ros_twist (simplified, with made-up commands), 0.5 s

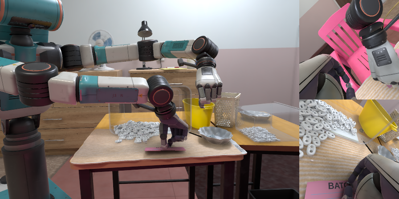R 602 268 3, 2 -13 -99, -14 98 -13, 0, tips 17 37 104, 19 59 104, 6 36 86, -9 31 79, -18 32 70. L 678 345 137, 0 0 -100, -57 82 0, 0, tips 18 -34 104, 18 -61 105, 7 -34 82, -8 -30 74, -18 -31 66. Camera 1015 -254 285, -68 71 -17, 73 69 -2

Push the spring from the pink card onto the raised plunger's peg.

right_twist: {linear: {x: 0.010, y: -0.007, z: 0.001}, angular: {x: -0.01, y: 0.01, z: 0.14}}
right_gripper: {position: 0.000}
right_thumb: {thumb_x: 0.000, thumb_y: 0.000, thumb_z: 0.000}
right_index: {index_x: 0.000, index_y: 0.000, index_z: 0.000}
right_middle: {middle_x: 0.000, middle_y: 0.000, middle_z: 0.000}
right_ring: {ring_x: 0.000, ring_y: 0.000, ring_z: 0.000}
right_little: {little_x: 0.000, little_y: 0.000, little_z: 0.000}
left_twist: {linear: {x: 0.000, y: 0.000, z: 0.000}, angular: {x: 0.00, y: 0.00, z: 0.00}}
left_gripper: {position: 0.000}
left_thumb: {thumb_x: 0.000, thumb_y: 0.000, thumb_z: 0.000}
left_index: {index_x: 0.000, index_y: 0.000, index_z: 0.000}
left_middle: {middle_x: 0.000, middle_y: 0.000, middle_z: 0.000}
left_ring: {ring_x: 0.000, ring_y: 0.000, ring_z: 0.000}
left_little: {little_x: 0.000, little_y: 0.000, little_z: 0.000}
